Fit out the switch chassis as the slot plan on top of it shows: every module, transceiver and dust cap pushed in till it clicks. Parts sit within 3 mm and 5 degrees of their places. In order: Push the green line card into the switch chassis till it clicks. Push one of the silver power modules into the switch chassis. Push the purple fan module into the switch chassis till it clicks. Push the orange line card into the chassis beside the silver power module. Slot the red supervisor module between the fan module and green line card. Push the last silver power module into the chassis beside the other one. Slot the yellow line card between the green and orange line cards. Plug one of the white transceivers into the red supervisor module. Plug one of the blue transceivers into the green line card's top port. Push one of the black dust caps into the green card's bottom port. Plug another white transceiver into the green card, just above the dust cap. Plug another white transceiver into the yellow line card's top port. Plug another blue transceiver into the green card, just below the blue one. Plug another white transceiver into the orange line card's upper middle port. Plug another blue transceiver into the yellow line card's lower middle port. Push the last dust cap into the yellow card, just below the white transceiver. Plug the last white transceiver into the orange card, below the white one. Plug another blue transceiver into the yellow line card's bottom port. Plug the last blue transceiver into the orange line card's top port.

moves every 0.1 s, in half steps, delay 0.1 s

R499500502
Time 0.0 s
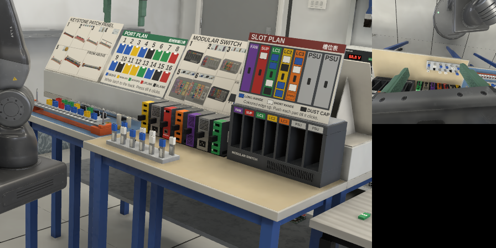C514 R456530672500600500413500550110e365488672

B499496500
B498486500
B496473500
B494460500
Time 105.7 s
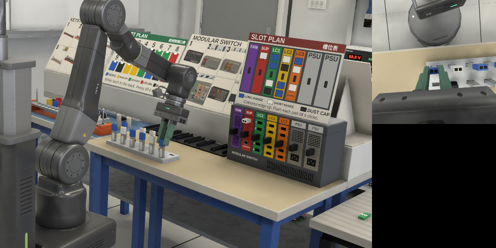C514 R488627701477594475426500567018e441524665

R511446495506500495500
R520456492511500491500
R531472487517500485500
R539486485522500479500
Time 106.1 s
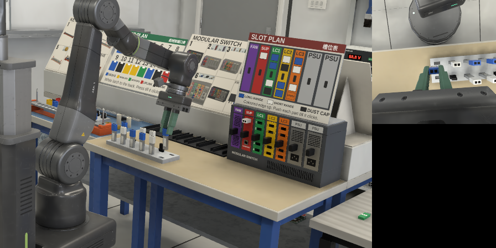C514 R491618700482596481426499567018e437522660

R544492482524500475500
R547492481527500475500
R548492482527500475500
R548492482527500475500
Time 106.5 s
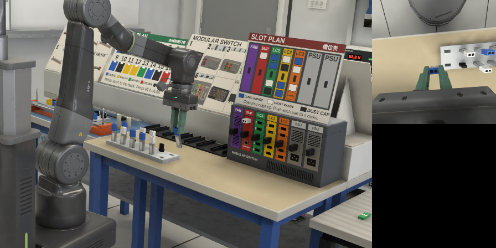C514 R501616696499600499426500567018e432519651

R547492484527500475500
R547490481528500473500
R548488482528500473500
R548488482527500475500
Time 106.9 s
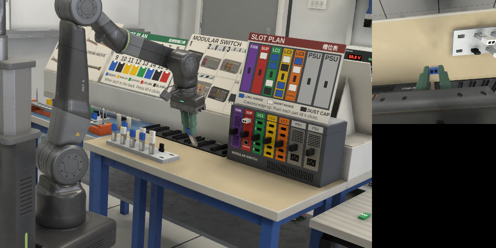C514 R512614693517597519426500567018e427518644

R547490484527500475500
R546488483527500475500
R547486481527500475500
R547488481527500475500
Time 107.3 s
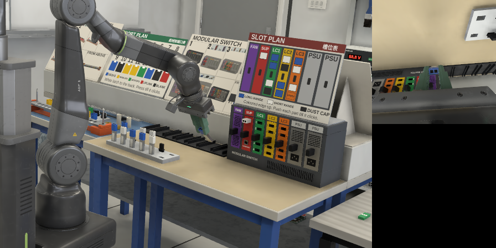C514 R521612690532588536426500567018e424518641

R547488481527500475500
R545486480527500475500
R545486480527500475500
R545486480527500475500
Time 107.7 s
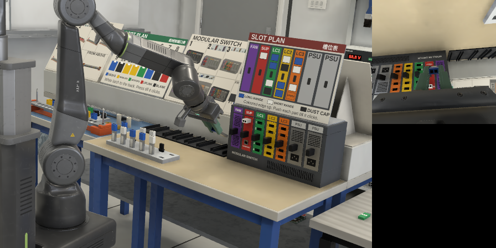C514 R532609685548569554426500567018e425518640

R547484481527500475500
R544484482526500476500
R540484484525500478500
R538484490522500479500
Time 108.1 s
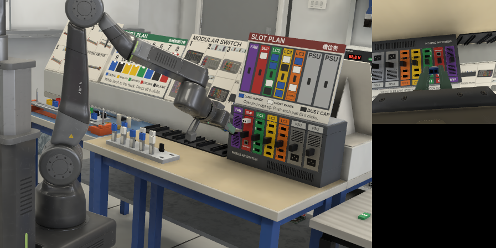C514 R542606681559548565426500567018e433519639

R544488506517500482500
R548492526512500489500
R539496532
R525496527
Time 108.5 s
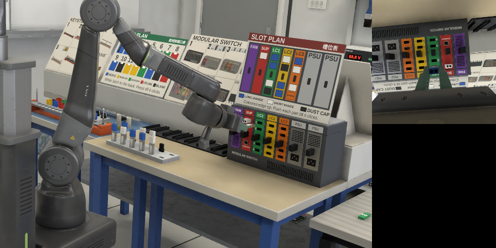C514 R552604683563535569426500567018e443520639

R510498517
hold
R497498501501500498500
hold
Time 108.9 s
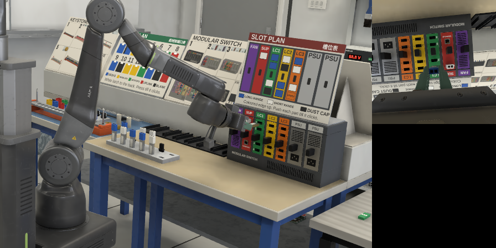C514 R554604686563534570426500567018e447521640

hold
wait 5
R499498504
R503498507
R504498508
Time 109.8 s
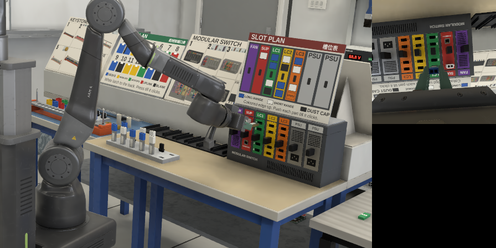C514 R554604686563534570426500567018e447521640

R504498508
R505498511
R505500511
R506500509
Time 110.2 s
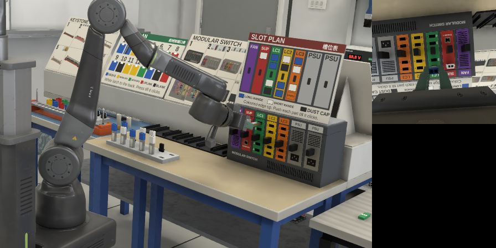C514 R556604688563534570426500567018e448522640

R506498509
R506498509
R504498508
R504498508
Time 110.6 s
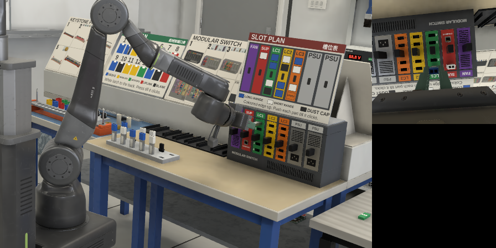C514 R558604689563534570426500567018e449522641

R506498509
R506498509
R506498509
R504498508
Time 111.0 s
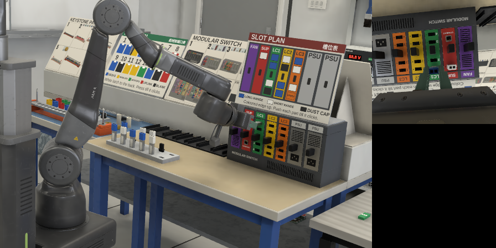C514 R559604691563534570426500567018e451523642

R504500508
R506500509
R506498509
R507498512
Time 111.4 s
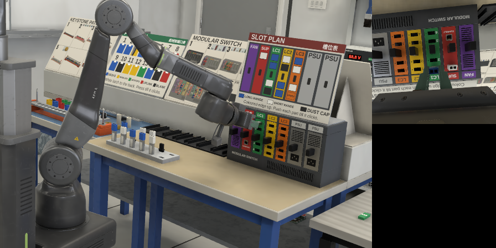C514 R561604693563534570426500567018e452523642

R507500512
R508500510
R508498513
R510498514
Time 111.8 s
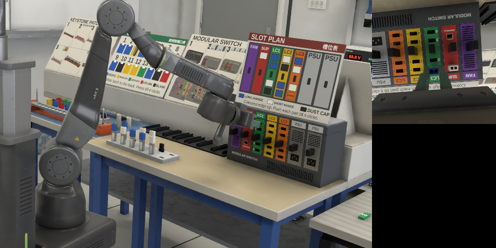C514 R562604694563534570426500567018e453523643

R511500515
R510500514
R510500514
R510500514
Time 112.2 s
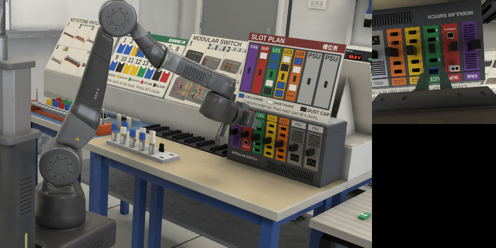C514 R563604696563534570426500567018e454524643

R510500514
R510500514
R511500515
R508500513
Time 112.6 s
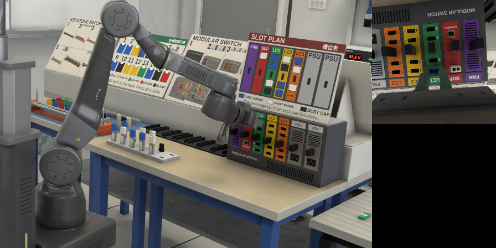C514 R565604698563534570426500567018e456524644

R507500512
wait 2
R503500507
R501500503501500498515
R499500502501500498512
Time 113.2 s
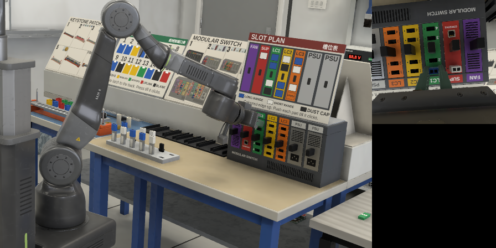C514 R565604698563534570426500567018e456524644

R498500503500500500500
hold
R497498498
R480496479
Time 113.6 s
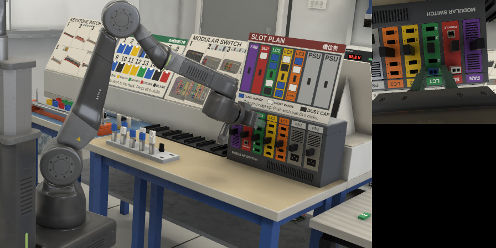C514 R565604698563534570426500567030e456524644

R463498462
R447498457498500503500
R443502463493500507500
R444508486487500513500
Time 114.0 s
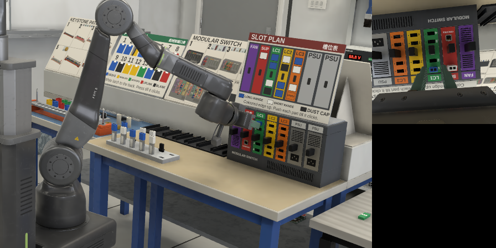C514 R559604692563535570426500567030e450522642

R450512509480500518500
R448512523475500522500
R443512527471500524500
R442512528470500526500
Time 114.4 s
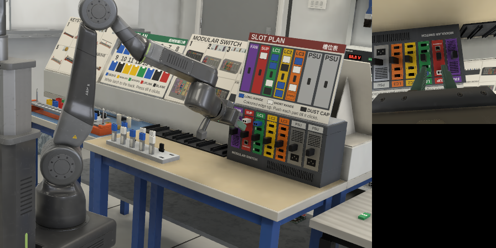C514 R547607692558551564426500567030e439520642

R445512528470500526500
R443512527470500526500
R441512525470500526500
R440512524472502527500
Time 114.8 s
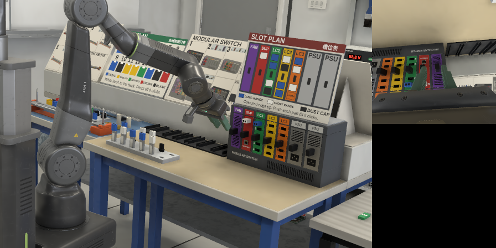C514 R535609698545573551425500567030e432519644

R443512524473502525500
R443510524471500524500
R441510523470500526500
R440510524472500527500
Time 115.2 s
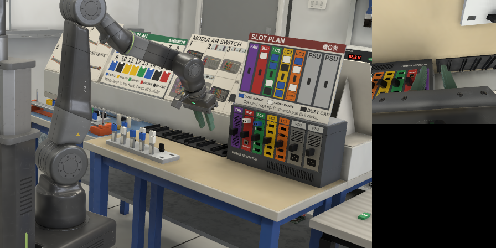C514 R523612703531589534426500567030e430519646

R440510524472500527500
R440508524472500527500
R440508524472500527500
R440508524472500527500
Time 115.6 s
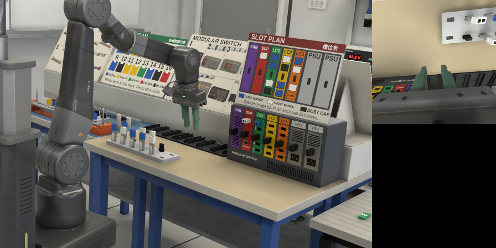C514 R510614708513598513426500567030e433520652

R440506524472500527500
R438506523472500527500
R441506523472500527500
R446506522476500525500
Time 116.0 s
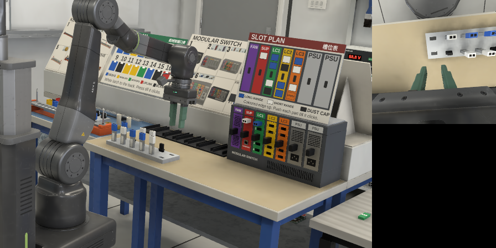C514 R497615713494599492426501567030e437522661

R454506517479500520500
R466512511485500514500
R478518507490500510500
R489514502
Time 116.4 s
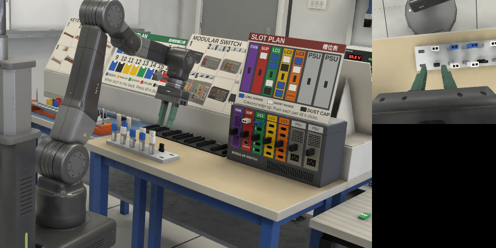C514 R488617717480595477426501567030e440525670

hold
hold
hold
hold
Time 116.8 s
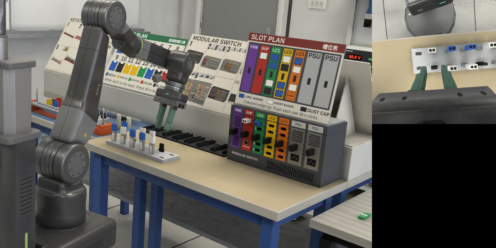C514 R487619718477594475426500567030e441526672

hold
hold
R499500497
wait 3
R499516497
R499534497
R498544499
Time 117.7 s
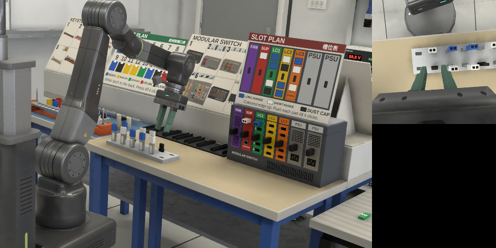C514 R487622717477594475426500567030e441526672

R498546499
R498542499
R500534500
R498528499
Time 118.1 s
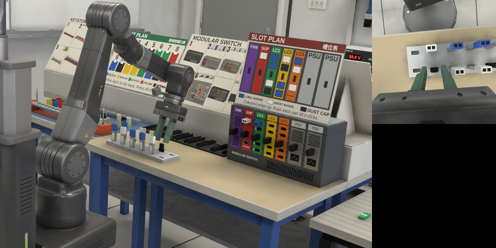C514 R487631717477594475426500567030e444528675

R499524497
hold
R498502499
hold
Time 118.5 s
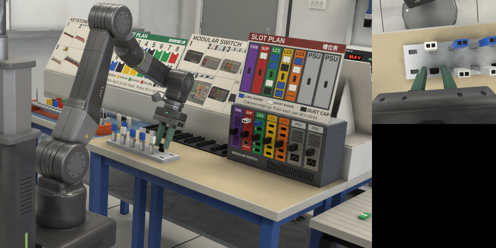C514 R487635717477594475426500567030e445529677

R498500499500500500470
hold
hold
hold
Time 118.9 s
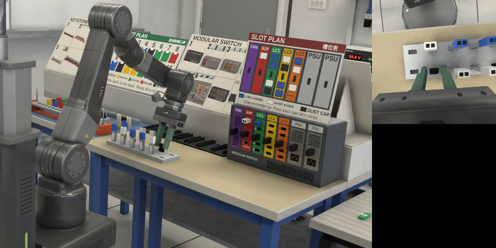C514 R487635717477594475426500567018e445529678

hold
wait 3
R498470499
R498440499
R498412499
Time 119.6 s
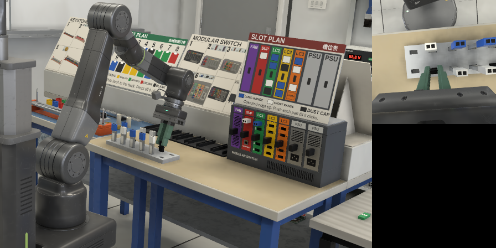C514 R487631717477594475426500567015e444528677

R501400498
R505396496503500499500
R513408492506500495500
R526444484513500487500
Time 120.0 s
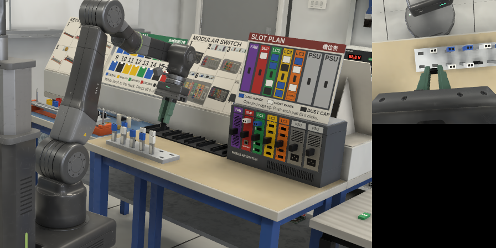C514 R488611717478595477426500567015e440525669

R540480477521500480500
R550508473526500476500
R554520474527500475500
R555524472528500473500
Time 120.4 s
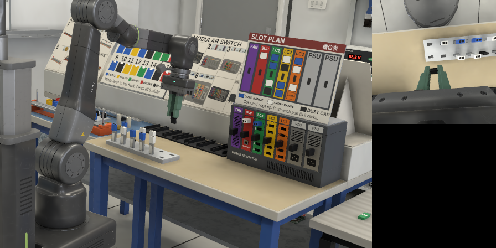C514 R497608712492599492426500567015e436521660

R555524472528500473500
R554524471528500473500
R555524472528500473500
R555524472528500473500
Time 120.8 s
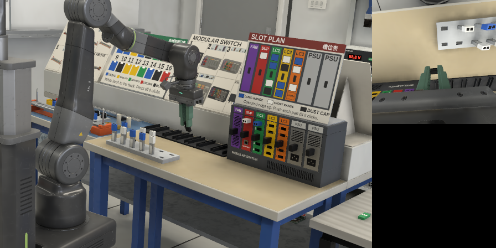C514 R509613707511599512426500567015e432519652

R555522472528500473500
R554522471528500473500
R554522471528500473500
R555520472528500473500
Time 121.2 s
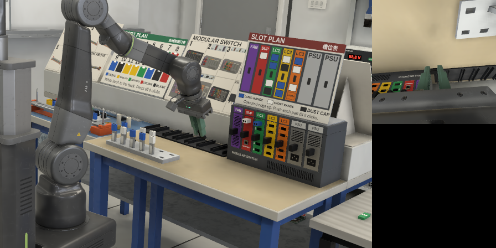C514 R520618701529590532426500567015e431519647

R555520472528500473500
R554520471530500474500
R552520470530500474500
R550518469527500475500
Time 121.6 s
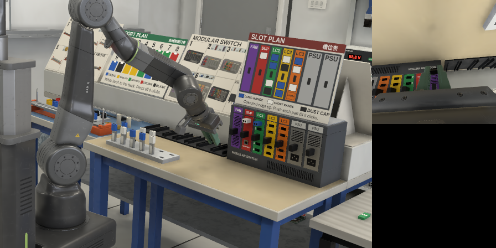C514 R532622695544574550426499567015e435519646

R549518471527500475500
R551516472528500473500
R552514473528500473500
R550510476526498476500
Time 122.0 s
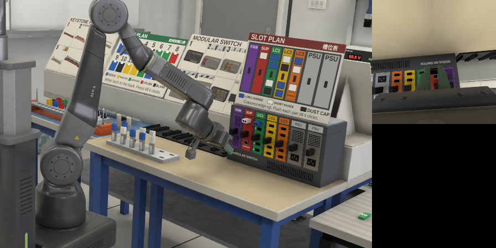C514 R543627688557554562426500568015e448522644

R546508483522498479500
R547506503517500482500
R549504524512500489500
R540502534506500495500
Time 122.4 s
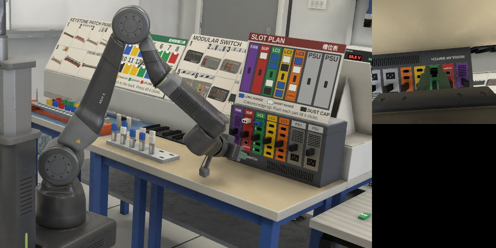C514 R554629687563536569426500567015e464528640

R527500531
R512498518
hold
hold
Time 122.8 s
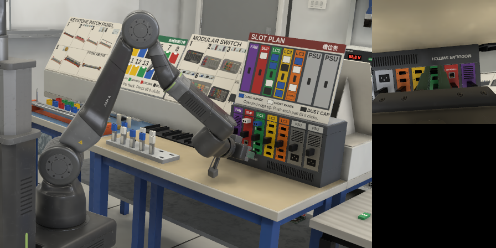C514 R560629692563534569426500567015e470531642

hold
hold
R497498501
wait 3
R499498504
R503496507501500498500
R506494509
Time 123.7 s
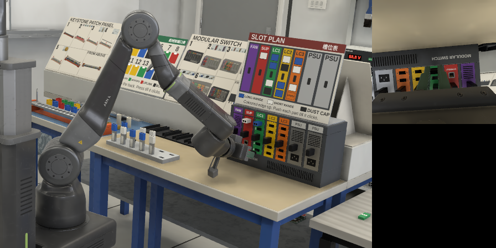C514 R560629692563534570426500567015e470530642

R506494509
R504496508
R504496508501500498500
R506498509
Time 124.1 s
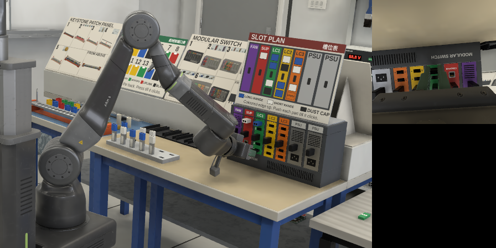C514 R561628694563533570426500567015e470531643

R506498509
R505498506
R508498510
R511498512
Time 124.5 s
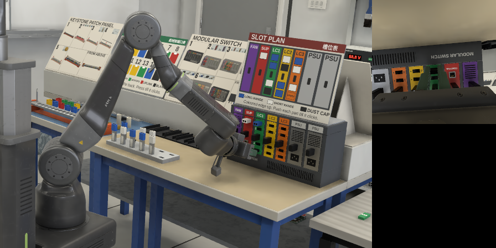C514 R562628695563533570426500567015e471531643

R510500514
R507498512
R507498512
R508498513
